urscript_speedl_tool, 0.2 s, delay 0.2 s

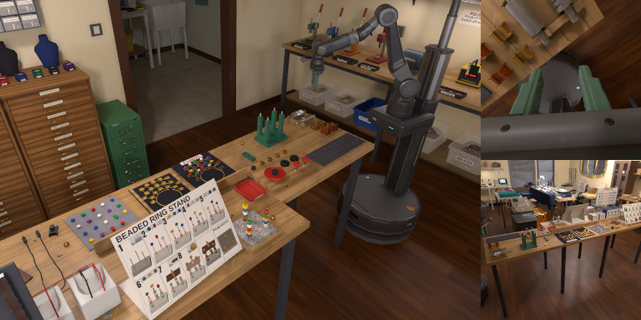R 457 829 2056, 0 100 0, -13 0 99, 40. Base. Camera 1065, 1 56 83, 100 -1 0

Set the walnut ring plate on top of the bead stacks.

speedl(in_tool([0.002, 0.000, 0.001, 0.00, 0.00, 0.00]), a=5)
rq_move(163)
set_base([-0.021, -0.317, 0.35])
